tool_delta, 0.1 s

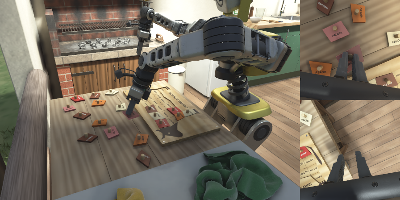R -65 327 1204, -24 97 -3, -16 -1 99, 25. L -79 417 707, -37 93 7, 19 0 98, 11. Base. Camera 498, 0 47 88, 100 0 0

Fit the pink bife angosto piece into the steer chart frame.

R500500500 L494555497499499502497 B500500500
